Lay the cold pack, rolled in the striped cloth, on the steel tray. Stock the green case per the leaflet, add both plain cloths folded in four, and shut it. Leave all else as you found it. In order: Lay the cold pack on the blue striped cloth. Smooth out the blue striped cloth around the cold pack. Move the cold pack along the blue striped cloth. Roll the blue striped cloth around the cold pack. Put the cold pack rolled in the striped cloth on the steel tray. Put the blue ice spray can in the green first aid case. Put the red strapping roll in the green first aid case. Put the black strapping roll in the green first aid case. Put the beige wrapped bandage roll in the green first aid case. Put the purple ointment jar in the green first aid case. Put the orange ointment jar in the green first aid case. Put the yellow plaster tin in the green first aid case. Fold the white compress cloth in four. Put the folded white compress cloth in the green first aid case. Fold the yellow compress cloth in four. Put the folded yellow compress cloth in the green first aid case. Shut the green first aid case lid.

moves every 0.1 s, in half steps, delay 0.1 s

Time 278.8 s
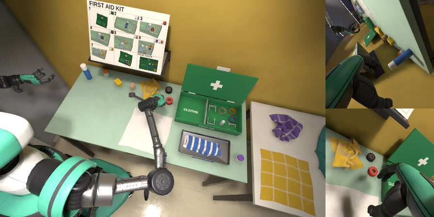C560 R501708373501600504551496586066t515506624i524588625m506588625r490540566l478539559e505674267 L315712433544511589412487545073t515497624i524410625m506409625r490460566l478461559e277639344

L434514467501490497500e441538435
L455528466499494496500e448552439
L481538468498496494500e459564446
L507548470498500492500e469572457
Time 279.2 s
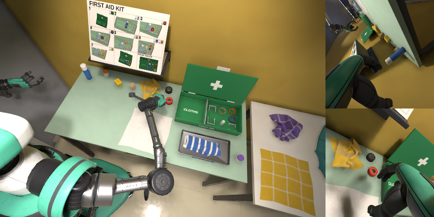C560 R501708373501600504551496586066t515506624i524588625m506588625r490540566l478539559e505674267 L302716426539510592409488540073t515497624i524410625m506409625r490460566l478461559e266649331

L534550476497504490500e481576468
L558550483499506490500e494582475
L576544488499510490500e502582487
L590536493501512489500e512574498
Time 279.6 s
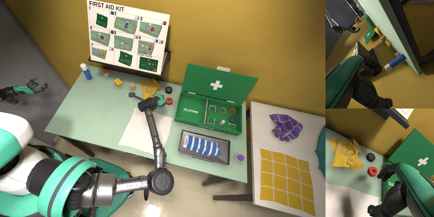C560 R501708373501600504551496586066t515506624i524588625m506588625r490540566l478539559e505674267 L311727421542508590410495542073t515497624i524410625m506409625r490460566l478461559e264666326

L598526497501514491500e520566508
L598520497502514493500e523558513
L592512499503514495500e524548515
L584504500505514496500
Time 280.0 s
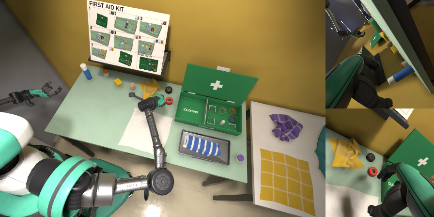C560 R501708373502600504551496586066t515506624i524588625m506588625r490540566l478539559e505673267 L332732420551504586414500551073t515497624i524410625m506409625r490460566l478461559e269679328

L570500500503512497500
L552496500503508497500
L534498500502506499500
L515498499
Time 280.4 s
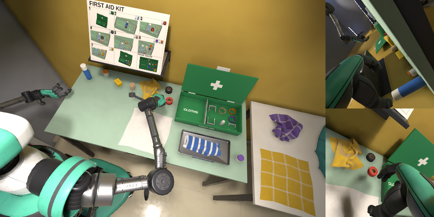C560 R501708373502600504551496586066t515506624i524588625m506588625r490540566l478539559e505674267 L346732420557500582418500557073t515497624i524410625m506409625r490460566l478461559e273684331

hold
hold
hold
hold
R496502508500498500500 L503500501
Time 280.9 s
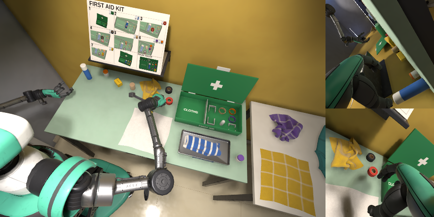C560 R501708373502600504551496586066t515506624i524588625m506588625r490540566l478539559e505674267 L347732420558500581419500558073t515497624i524410625m506409625r490460566l478461559e273684331

R489506516500496500500 L504502505
R475512533502492499500 L507502515
R467516547502490499500 L511504520
R462518552502488499500 L512504523
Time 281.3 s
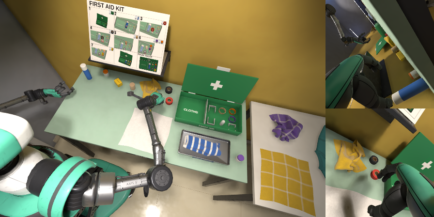C560 R497710378501600504548495588066t515506624i524588625m506588625r490540566l478539559e504676271 L348732422558500581419500558073t515497624i524410625m506409625r490460566l478461559e274685332

R462520552502488499500 L513504521
R462520552504488499500 L513502521
R462518552504488499500 L513502521
R462518550504488499500 L513504521
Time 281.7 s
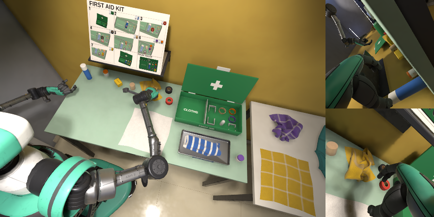C560 R488715391501600506539494592066t515506624i524588625m506588625r490540566l478539559e499681284 L352733428558500581419500558073t515497624i524410625m506409625r490460566l478461559e279689335

R461518553504488499500 L511504522
R461520553504488499500 L511502522
R462520552502488499500 L511502522
R462518550502488499500 L513504521
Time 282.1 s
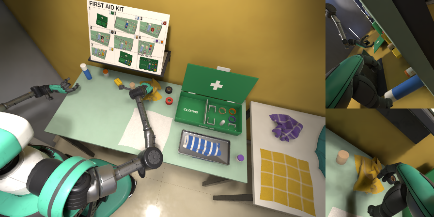C560 R480719403501600507530493595066t515506624i524588625m506588625r490540566l478539559e493684293 L354734432558500581419500558073t515497624i524410625m506409625r490460566l478461559e283692338

R462518552504488499500 L513504521
R462520552504488499500e469500542 L513504521
R462518552504488499500 L513502521
R462518550504488499500 L513502521499498498500
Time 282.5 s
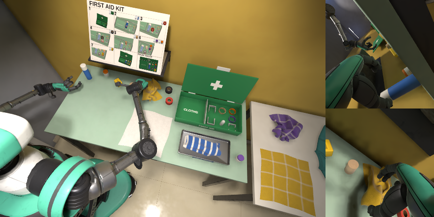C560 R472723414501600509521491597066t515506624i524588625m506588625r490540566l478539559e486685303 L357735437558500581419500558073t515497624i524410625m506409625r490460566l478461559e288694342

R462520550504488499500 L513504521
R462520552504488499500 L511502522
R462518552504490499500 L511504522
R461518553502490499500 L513504521
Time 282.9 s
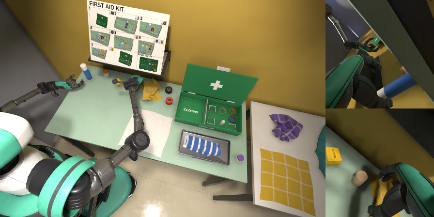C560 R464728425501599511512489599066t515506624i524588625m506588625r490540566l478539559e476684312 L360736442558500582418501558073t515497624i524410625m506409625r490460566l478461559e294695345

R464518550502488499500 L513502519
R473512538504490499500 L509502514
R484508522 L505500509
R493502511 L503500503
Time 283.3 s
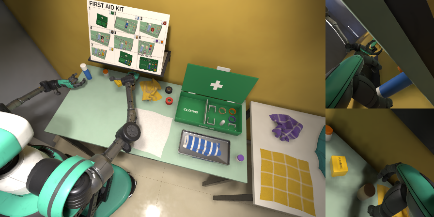C560 R457731433501599512506488599066t515506624i524588625m506588625r490540566l478539559e467682320 L362736445558500582418501558073t515497624i524410625m506409625r490460566l478461559e298696348

R499500503
hold
hold
R501502502 L503498503
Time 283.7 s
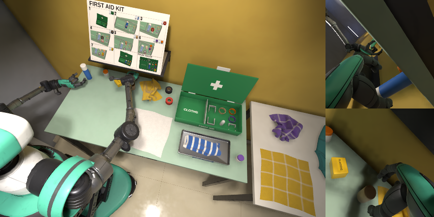C560 R457731434501599512506488599066t515506624i524588625m506588625r490540566l478539559e466682320 L362736445558500582418501558073t515497624i524410625m506409625r490460566l478461559e298696348

R499506504 L504498507
R498512507 L511498513
R501520508 L514500518
R501522508 L516498524
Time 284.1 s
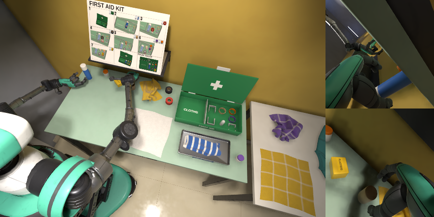C560 R457734435501599512506488599066t515506624i524588625m506588625r490540566l478539559e464682321 L364736448558500582418501558073t515497624i524410625m506409625r490460566l478461559e302696351

R501522508 L516498524501500502500
R500522506 L518498523
R499522504 L518498522
R501524502 L516498522500500500500
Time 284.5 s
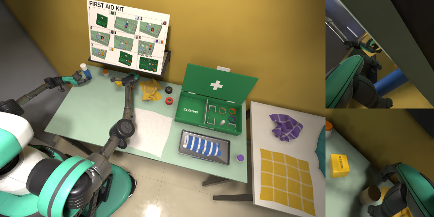C560 R457739437501599512506488599066t515506624i524588625m506588625r490540566l478539559e460682323 L367736453558500582418500558073t515497624i524410625m506409625r490460566l478461559e311695355

R501522502 L516498522
R501518502 L514498517e563484524
R499510503 L509498510e550486517
R500504500 Le530490509
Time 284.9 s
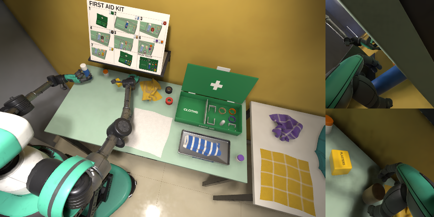C560 R457742437501599512506488599066t515506624i524588625m506588625r490540566l478539559e457682324 L370736456558500581419500558073t515497624i524410625m506409625r490460566l478461559e322692359

hold
hold
hold
Rt500504500i500496500m500497500 Lt500497500i500503500m500503500
Rt500506500i500493500m500495500 Lt500494500i500505500m500505500
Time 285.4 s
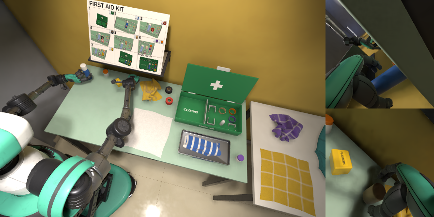C560 R457743437501599512506488599066t515506624i524588625m506588625r490540566l478539559e457682324 L370736457558500582418500558073t515497624i524410625m506409625r490460566l478461559e325691361

Rm500495500 Li500505500m500505500
Rt500505500i500494500m500495500 Lt500495500i500505500m500505500
Rt500504500i500495500m500495500 Lt500495500i500505500m500505500
Rt500504500i500495500m500495500 Li500505500m500505500
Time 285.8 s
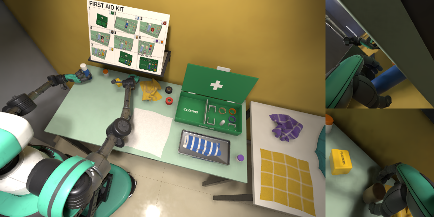C560 R457743437501599512506488599051t515513624i524579625m506580625r490540566l478539559e457682324 L370736457558500582418500558059t515490624i523417625m506416625r490460566l478461559e325691361

Rt500504500i500495500m500495500 Lt500496500i500505500m500505500
Rt500504500i500496500m500495500 Lt500496500i500505500m500505500
Rt500504500i500496500m500495500 Lt500496500i500505500m500505500
Rt500504500i500496500m500496500 Lt499496500i500505500m500505500
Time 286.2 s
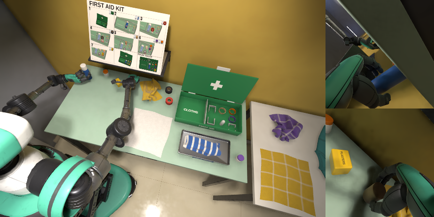C560 R457743437501599512506488599041t515518624i524573625m506574625r490540566l478539559e457682324 L370736457558500582418500558048t516486624i523423625m506422625r490460566l478461559e325691361

Rt500504500i500496500m500496500 Lt499496500i500505500m500505500
Rt500504500i500496500m500496500 Lt500496500i500505500m500505500
Rt500499500i500501500m500496500 Lt500496500i500505500m500505500
Rm500495500 Lt500496500i500505500m500505500
